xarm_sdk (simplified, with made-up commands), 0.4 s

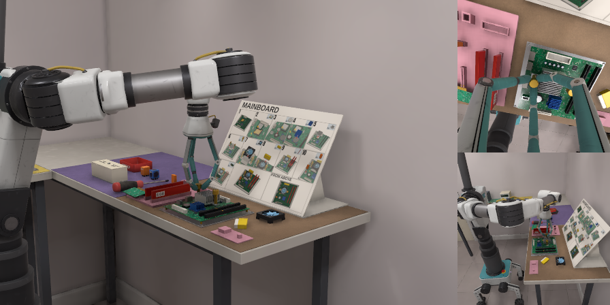R 528 -127 58, 0 0 -100, -33 -94 -1, 12, tips 0 -12 198, 11 5 199, -11 6 199. Base. Camera -541 -1380 510, 67 71 -21, 73 -69 0
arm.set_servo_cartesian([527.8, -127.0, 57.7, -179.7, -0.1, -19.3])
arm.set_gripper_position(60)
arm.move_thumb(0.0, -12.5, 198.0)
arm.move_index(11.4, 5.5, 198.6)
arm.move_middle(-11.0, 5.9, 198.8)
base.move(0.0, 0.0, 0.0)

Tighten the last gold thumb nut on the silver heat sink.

arm.set_servo_cartesian([527.4, -127.0, 58.7, -179.7, -0.1, -81.6])
arm.set_gripper_position(0)
arm.move_thumb(0.0, 3.5, 192.2)
arm.move_index(-12.4, -3.3, 188.7)
arm.move_middle(9.9, -8.8, 189.0)
base.move(0.0, -0.1, 0.0)
